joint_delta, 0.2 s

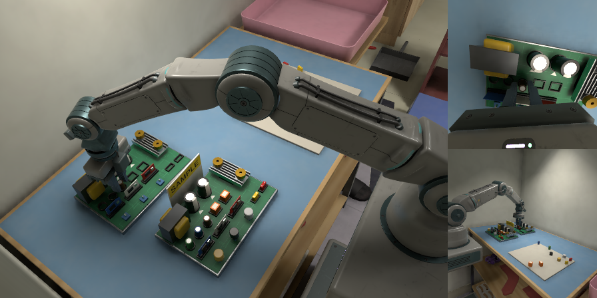R joints -16 62 5 55 -5 63 10, 708 220 44, 0 0 -100, 20 -98 0, 22. Torso joints 458. Base. Camera 164 503 774, 39 -52 -76, -84 -54 -6

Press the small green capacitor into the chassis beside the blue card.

R500501500500500501500507 B500500500
